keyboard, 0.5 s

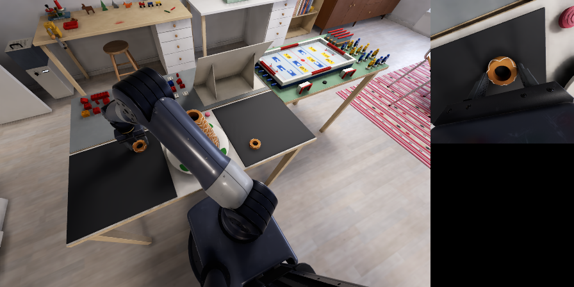R -364 671 425, 1 100 -1, 92 0 40, 64. Base. Camera 694, 0 84 54, 100 0 0

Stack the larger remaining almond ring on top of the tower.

> r39 s1 x3
